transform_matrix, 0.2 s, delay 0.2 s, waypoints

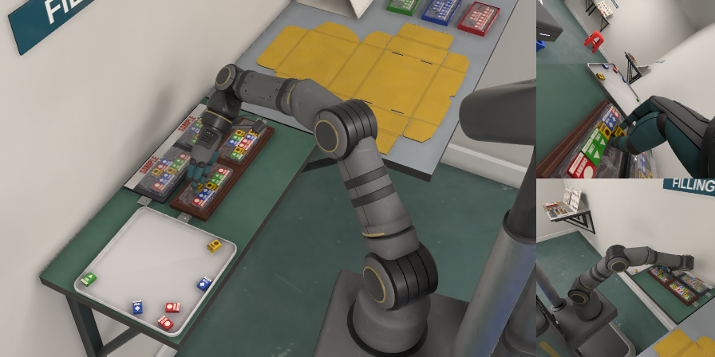R 490 -142 831, 15 24 -96, 14 96 26, 7, tips 12 25 105, 13 52 106, 6 36 56. Base. Camera 72 717 1829, 21 -66 -72, -95 -31 1
matrix: -0.980 0.138 0.146 0.490 0.171 0.956 0.240 -0.142 -0.106 0.260 -0.960 0.831; gripper: 0.007; thumb: 0.012 0.025 0.105; index: 0.013 0.052 0.106; middle: 0.006 0.036 0.056
base: 0.000 0.000 0.000

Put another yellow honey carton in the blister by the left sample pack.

matrix: -0.980 0.138 0.146 0.490 0.170 0.956 0.239 -0.142 -0.106 0.259 -0.960 0.831; gripper: 0.015; thumb: 0.012 0.020 0.105; index: 0.012 0.059 0.106; middle: 0.006 0.037 0.059
